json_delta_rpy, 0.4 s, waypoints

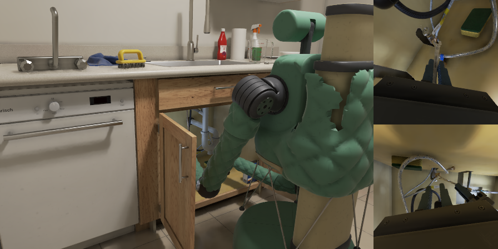R 803 -124 93, 92 13 -38, -25 93 -27, 20. L 926 1 94, 64 -48 -60, -77 -34 -54, 12. Base. Camera -659 986 906, 82 -50 -28, -52 -85 1

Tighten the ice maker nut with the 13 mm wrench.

{"right": {"position": {"x": -0.2, "y": -0.2, "z": -0.4}, "rotation": {"roll": 0.0, "pitch": 0.0, "yaw": -0.5}}, "left": {"position": {"x": 10.3, "y": -6.2, "z": -2.0}, "grip": 0.00}, "base": {"forward": -0.1, "left": -0.1, "turn_left": 0.0}}
